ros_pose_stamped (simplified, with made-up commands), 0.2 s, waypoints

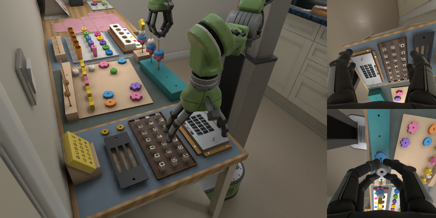R 277 -86 217, 4 2 -100, 99 16 4, 5, tips 19 -10 146, 18 11 146, -18 11 145, -18 -11 146. L 347 424 148, 0 0 -100, 98 -18 0, 126, tips 18 74 147, 18 -74 147, -18 -74 147, -18 74 147. Base. Camera 581 799 576, -27 -72 -64, -94 34 2
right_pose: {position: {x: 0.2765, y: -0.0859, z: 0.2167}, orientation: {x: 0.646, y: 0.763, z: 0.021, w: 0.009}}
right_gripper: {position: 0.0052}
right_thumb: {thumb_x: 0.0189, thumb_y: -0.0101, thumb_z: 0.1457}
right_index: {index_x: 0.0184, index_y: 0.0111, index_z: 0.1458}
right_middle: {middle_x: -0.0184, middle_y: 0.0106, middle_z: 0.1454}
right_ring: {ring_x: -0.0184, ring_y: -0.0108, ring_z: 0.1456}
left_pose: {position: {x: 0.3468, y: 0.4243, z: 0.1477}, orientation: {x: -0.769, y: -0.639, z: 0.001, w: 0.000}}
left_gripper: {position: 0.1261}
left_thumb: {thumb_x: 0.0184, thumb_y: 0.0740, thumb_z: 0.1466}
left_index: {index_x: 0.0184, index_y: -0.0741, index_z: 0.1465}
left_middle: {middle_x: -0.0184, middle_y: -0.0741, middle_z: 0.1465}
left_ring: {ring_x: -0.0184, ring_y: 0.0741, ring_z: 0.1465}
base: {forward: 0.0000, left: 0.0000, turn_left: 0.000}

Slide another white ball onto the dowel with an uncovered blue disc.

right_pose: {position: {x: 0.2768, y: -0.0855, z: 0.2104}, orientation: {x: 0.646, y: 0.763, z: 0.010, w: -0.001}}
right_gripper: {position: 0.0000}
right_thumb: {thumb_x: 0.0179, thumb_y: -0.0008, thumb_z: 0.1421}
right_index: {index_x: 0.0184, index_y: -0.0022, index_z: 0.1400}
right_middle: {middle_x: -0.0184, middle_y: -0.0019, middle_z: 0.1404}
right_ring: {ring_x: -0.0184, ring_y: 0.0025, ring_z: 0.1398}
left_pose: {position: {x: 0.3465, y: 0.4241, z: 0.1479}, orientation: {x: -0.769, y: -0.639, z: 0.001, w: 0.000}}
